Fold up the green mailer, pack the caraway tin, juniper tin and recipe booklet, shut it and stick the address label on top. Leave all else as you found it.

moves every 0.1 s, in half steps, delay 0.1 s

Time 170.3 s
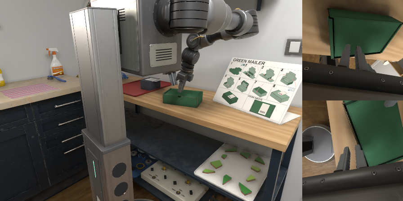C519 R541581523482594529558487581014e598494466 L537580555520592467583466456013e469495597

R571488428505508509500 L558488537529446492500
R582486416505510509500e577492384 L568484543532436487508e545488489
R587486413503510512500e571490371 L572482548532432481500e551490488
R585486413503510512497 L571480551530432475504e552496487
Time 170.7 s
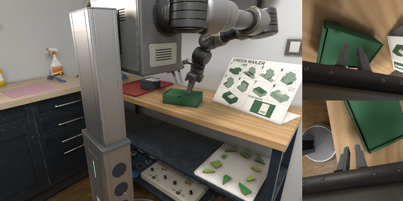C519 R554578511480592532563487577014e611494449 L547578562531595491592467480021e474493596

R584486416503510510500 L567480552527434470500e555506480
R584484416503508510500 L568480549525436464503e559512479
R586484415503508510500 L568478549523438458500e559518475
R586486415503510512500 L568478547522442452504e555526474
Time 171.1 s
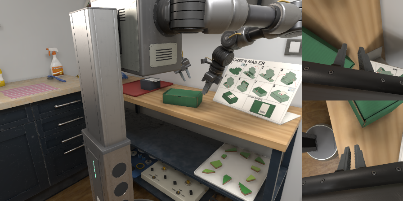C519 R571575494475590536568490572011e622492422 L561574572545585526586450514028e485494592

R585486413503510512500 L568476547520446446500
R581486419503508512500 L563476546518450445500
R574486425501508510500 L558476542514458446500
R562488439500508508503 L547480534512466453504e529524479
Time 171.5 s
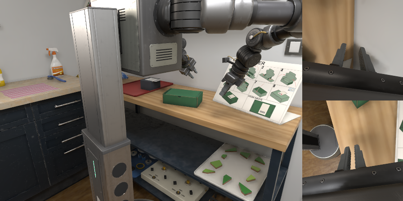C519 R588572477471587540573494568011e624490393 L575569581556562555555423533032e494500587

R547492453 L535486527510476462500
R531496470501502504500 L522490519507486475500
R515498487501502502496 L509494510503494489500
hold
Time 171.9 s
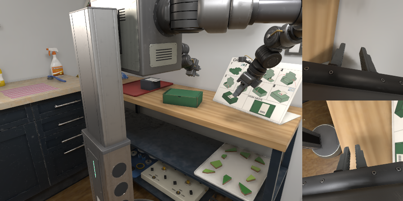C519 R598571467469585541576496565014e622489380 L582566587559543568526410535036e499503583

L498500501
hold
hold
hold
